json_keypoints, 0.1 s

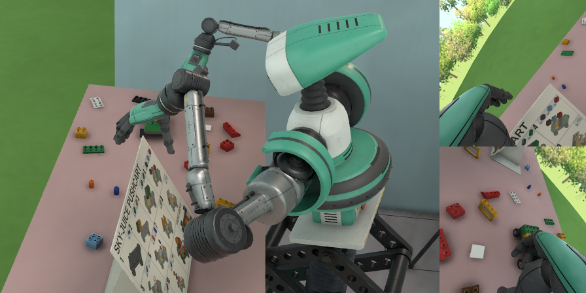R 546 -344 97, -2 -10 -99, 14 98 -10, 35, tips 15 12 125, 15 81 126, 6 43 74, -10 40 66, -21 39 60. L 416 269 322, 0 0 -100, -100 0 0, 96, tips 15 12 123, 21 -106 124, 4 -106 125, -12 -107 122, -28 -104 102. Base. Camera -177 1485 1251, 27 -78 -57, -92 -38 8
{"right": {"points": [548.6, -332.0, 216.0, 542.6, -371.5, 99.6, 550.2, -317.2, 93.8], "thumb": [15.1, 12.2, 124.9], "index": [15.4, 81.5, 125.8], "middle": [6.1, 43.2, 74.5], "ring": [-9.7, 40.5, 66.2], "little": [-21.1, 39.4, 59.8]}, "left": {"points": [415.7, 269.0, 441.9, 357.7, 269.0, 321.9, 473.7, 269.0, 321.9], "thumb": [15.1, 12.0, 123.1], "index": [21.1, -105.7, 124.2], "middle": [4.0, -106.2, 125.3], "ring": [-12.5, -106.9, 121.5], "little": [-28.1, -104.4, 102.2]}, "base": [0.0, 0.0, 0.000]}

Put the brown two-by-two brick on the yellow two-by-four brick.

{"right": {"points": [538.3, -348.5, 211.9, 538.3, -385.0, 94.3, 536.4, -329.8, 90.2], "thumb": [15.0, 12.4, 124.8], "index": [15.4, 81.0, 125.8], "middle": [6.1, 43.7, 74.5], "ring": [-10.2, 40.4, 66.1], "little": [-20.9, 39.4, 60.0]}, "left": {"points": [415.7, 269.0, 441.8, 357.7, 269.0, 321.8, 473.7, 269.0, 321.8]}}
